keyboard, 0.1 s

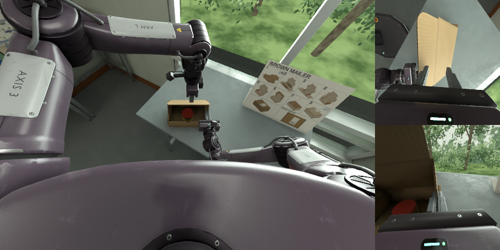R 117 628 399, 0 15 99, 100 0 0, 2. L 19 480 403, 0 99 14, 1 -14 99, 44. Base. Head 0 63. Camera 731, 0 89 45, 100 0 0

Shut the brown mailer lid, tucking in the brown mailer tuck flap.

R> x2 L> f12 s7 i1
